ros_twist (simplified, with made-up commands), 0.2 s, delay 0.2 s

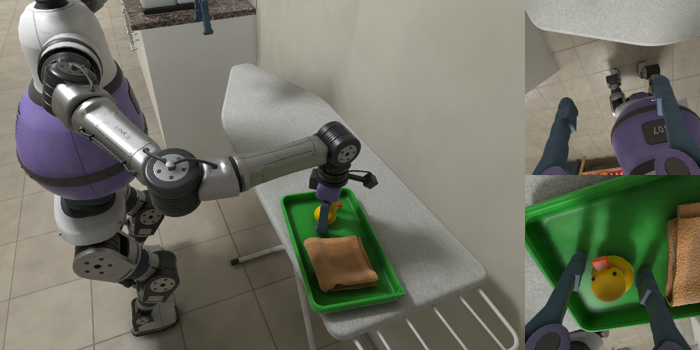R 524 -554 904, 1 0 -100, -64 -77 0, 68. L 421 100 1132, 0 0 -100, 0 -100 0, 100. Camera 176 -1045 1563, 26 69 -68, 93 -36 0

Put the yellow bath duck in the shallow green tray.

right_twist: {linear: {x: -0.026, y: 0.018, z: 0.191}, angular: {x: 0.00, y: 0.00, z: 0.00}}
right_gripper: {position: 0.068}
left_twist: {linear: {x: 0.000, y: 0.000, z: 0.000}, angular: {x: 0.00, y: 0.00, z: 0.00}}
left_gripper: {position: 0.100}
